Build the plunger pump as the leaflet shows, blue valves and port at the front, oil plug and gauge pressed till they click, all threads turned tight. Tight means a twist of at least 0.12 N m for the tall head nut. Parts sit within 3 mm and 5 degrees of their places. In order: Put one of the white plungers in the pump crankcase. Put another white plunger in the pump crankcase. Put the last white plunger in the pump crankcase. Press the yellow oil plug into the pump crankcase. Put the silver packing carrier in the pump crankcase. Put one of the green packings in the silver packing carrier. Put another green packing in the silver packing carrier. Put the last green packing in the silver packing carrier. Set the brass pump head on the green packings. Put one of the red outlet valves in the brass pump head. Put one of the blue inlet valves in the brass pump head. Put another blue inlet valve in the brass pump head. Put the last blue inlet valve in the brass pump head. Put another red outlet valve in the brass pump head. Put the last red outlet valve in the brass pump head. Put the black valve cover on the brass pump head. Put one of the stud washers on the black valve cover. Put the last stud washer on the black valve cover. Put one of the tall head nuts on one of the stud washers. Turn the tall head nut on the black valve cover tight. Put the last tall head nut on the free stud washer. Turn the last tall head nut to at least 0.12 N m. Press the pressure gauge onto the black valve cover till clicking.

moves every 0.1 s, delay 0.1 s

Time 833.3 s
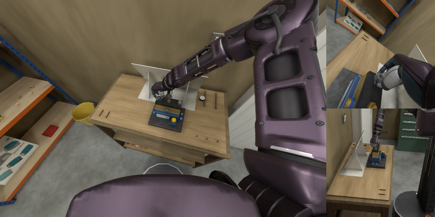C558 R494617342500600499413501550005t511527604i513551606m506536558r492534552l482533547e556526309 E500557

R500499499501511500500r500500498l500500498
R500500499500511500500
R500500498500512500500m500500497r500500498l500500498
R500500498500512500500
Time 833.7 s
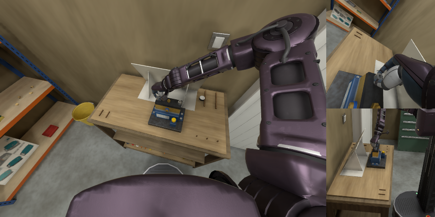C558 R494617342500600500422500563005t512526604i513551606m506536556r492533550l482533545e563533310 E500557

R500499498500511500500
R500499498500511500500m500501499r500501499l500501499
R500500498500513500500
R500500497500528499500
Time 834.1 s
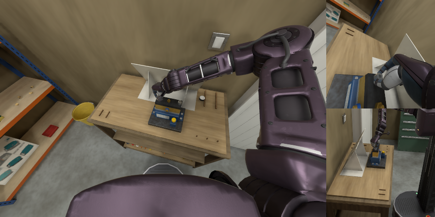C558 R494617342499600500433500575005t512526604i513551606m506537553r492534549l482534543e566538310 E500557

R500500498500545499500e485514507
R499500498500556500500r500501499e468509510
R499500498500559500500e454498510
R499500498500559499500e441486507
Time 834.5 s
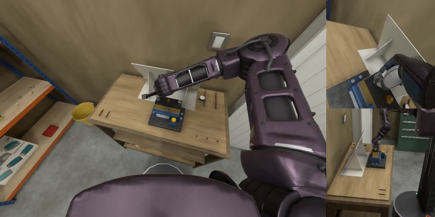C558 R494617342499600499490500599005t513527604i513552606m506537553r492535548l482535543e560543312 E500557

R499500498500559498500e433476501
R499499498500560499500e435480496
R499499498500557499500t500509497i502487496r499501499e444489493
R499499498500538499500t500503499i501495499r500501500e464495494
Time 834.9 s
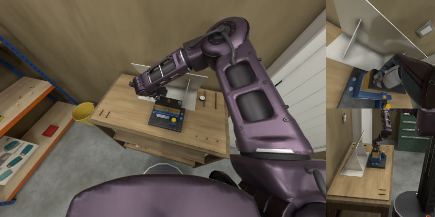C558 R494617342499600500567501575005t513527604i513551606m506537553r492535547l482535543e536536313 E500557

Rt500499500i500501500r500499500
R499499498500503500500t501497500i500503500r500499500
Rt500495500i499504499
Rt500491500i500510499m500499504r500499502l500499502
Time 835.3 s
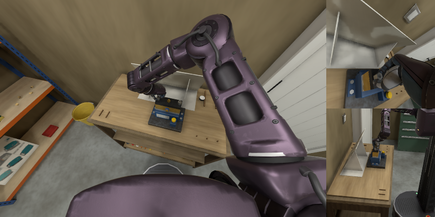C558 R494617342499600500582501557009t513524604i513554606m506537553r492535547l482535543e527534312 E500557

Rt500494500r500499505l500499504
Rt500497500i500505500m499500505
R499500499500498500500i500500499m499500505
R500500499500481500500i500498500m500500505r500500502l500500501e516502503
